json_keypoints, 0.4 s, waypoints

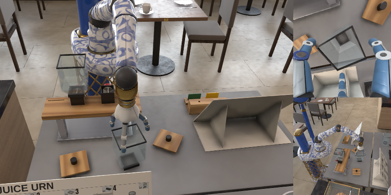R 645 -73 176, 1 0 -100, 87 49 1, 142, tips 0 -80 147, 69 40 146, -69 40 146. Base. Camera 1294 -304 891, -71 33 -62, 40 92 3
{"arm": {"points": [643.8, -73.9, 295.7, 574.4, -113.3, 174.9, 715.6, -33.6, 176.6], "thumb": [0.0, -80.0, 146.8], "index": [69.3, 40.4, 146.4], "middle": [-69.4, 39.6, 146.4]}, "base": [0.0, 0.0, 0.000]}

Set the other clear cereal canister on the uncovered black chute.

{"arm": {"points": [643.3, -74.2, 272.0, 574.3, -113.4, 151.1, 714.9, -33.9, 152.9], "thumb": [0.0, -79.9, 146.8], "index": [69.2, 40.4, 146.4], "middle": [-69.3, 39.5, 146.4]}, "base": [0.0, -0.1, 0.000]}
